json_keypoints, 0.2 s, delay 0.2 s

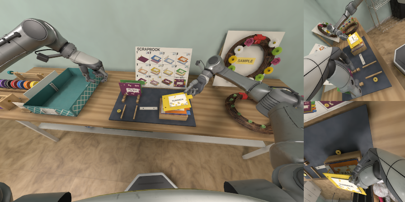R 581 -235 132, -51 85 -13, -2 -16 -99, 0, tips 18 44 134, 18 57 135, 7 48 68, -11 47 60. L 560 240 248, 0 0 -100, -3 100 0, 15, tips 16 -29 122, 17 -73 124, 7 -47 80, -11 -44 71. Base. Head -3 48. Camera 135 -4 566, 67 -3 -75, -5 -100 0
{"right": {"points": [641.8, -337.4, 147.0, 581.0, -233.6, 141.9, 580.6, -236.7, 122.1], "thumb": [17.5, 44.3, 134.1], "index": [17.8, 57.1, 134.9], "middle": [6.6, 48.5, 68.1], "ring": [-10.7, 46.8, 60.2]}, "left": {"points": [560.1, 240.3, 367.8, 559.6, 257.6, 247.7, 560.8, 222.4, 247.8], "thumb": [16.1, -28.7, 122.3], "index": [17.4, -73.0, 124.0], "middle": [7.0, -47.3, 80.2], "ring": [-10.7, -43.8, 71.3]}, "base": [0.0, 0.0, 0.000], "head": [-0.052, 0.837]}

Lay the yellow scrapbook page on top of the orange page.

{"right": {"points": [638.4, -339.8, 141.8, 580.4, -234.3, 141.7, 579.8, -236.5, 121.8], "thumb": [20.5, 64.5, 125.1], "index": [21.7, 38.3, 126.1], "middle": [6.6, 48.5, 68.0], "ring": [-10.7, 46.9, 60.2]}, "left": {"points": [560.1, 240.5, 367.7, 559.6, 257.5, 247.7, 560.8, 222.8, 247.8], "thumb": [15.9, -28.7, 122.3], "index": [18.1, -73.1, 124.0], "middle": [7.0, -47.4, 80.4], "ring": [-10.7, -43.7, 71.3]}}
